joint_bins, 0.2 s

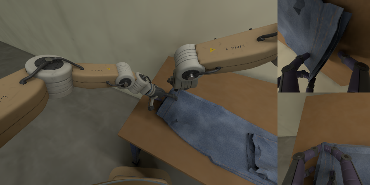R joints 109 5 -122 96 -70 -25 -61, 533 -170 899, 63 -18 -76, -42 -90 -14, 0, tips 0 -10 145, 0 6 143. L joints 85 -2 -107 68 -27 -1 54, 481 -126 841, 24 -66 -71, 35 74 -57, 73, tips 0 45 146, 0 -44 147. Torso joints 453. Base. Head 3 49. Camera 104 4 1319, 66 4 -75, 6 -100 0

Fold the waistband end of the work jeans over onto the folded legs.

128 128 128 128 128 128 128 0 128 128 128 128 128 128 127 124 128 124 127 128 128 159 128 130 128 128 127 128 128 128 128 128 128 128
